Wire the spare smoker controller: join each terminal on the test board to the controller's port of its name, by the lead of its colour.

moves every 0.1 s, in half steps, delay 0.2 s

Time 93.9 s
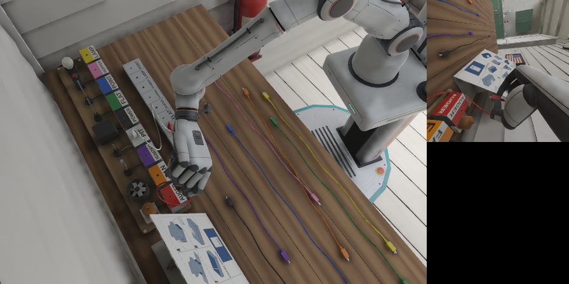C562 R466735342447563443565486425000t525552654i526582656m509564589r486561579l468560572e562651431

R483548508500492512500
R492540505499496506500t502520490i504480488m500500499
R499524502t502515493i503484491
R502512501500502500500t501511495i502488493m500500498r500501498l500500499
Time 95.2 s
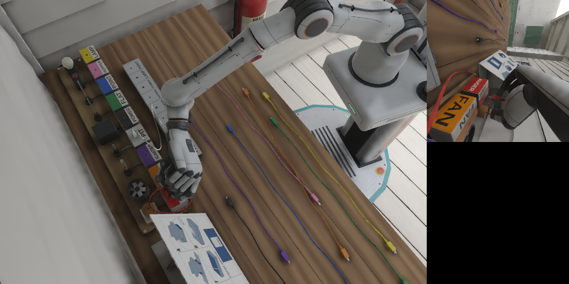C562 R460751344445555437572495431000t524552654i526582656m509564588r486562578l469560572e555663431

R502514504497498498500
R503512502
R502512501t502512495i503487493m500500501r499500501
R502510501t502514493i503484491
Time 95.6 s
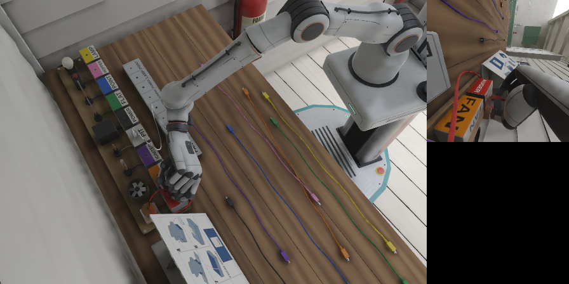C562 R460754344446554436573492432000t524552654i526582656m509564588r486562578l469560572e553666431

Rt503516492i503482489
Rt504519491i504480488
Rt504521489i505478486
Rt504523488i505477485
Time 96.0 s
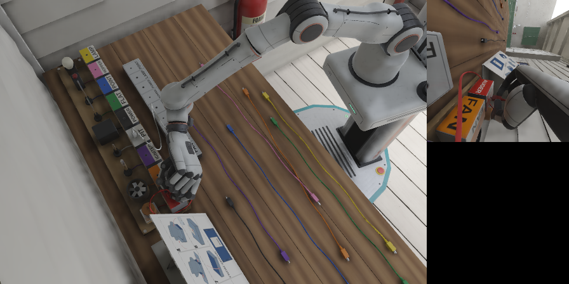C562 R460755344446554435573492432000t524552653i526582656m509564589r485562579l469560572e553666431

R502508501
R500512500498500499500
R499518502498500496500
R498522503496500495500
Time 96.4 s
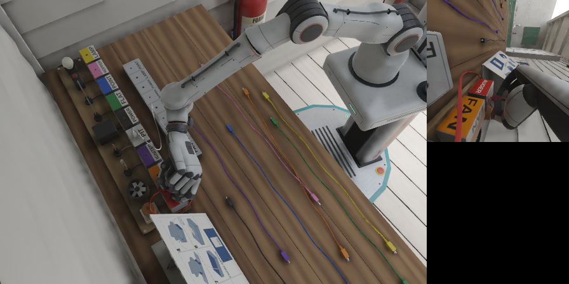C562 R460755344446554435573491432000t524553653i526582656m509564589r485562579l469560572e553667431

R499520502496500495500
R501516503496500495500
R500520504496500495500
hold
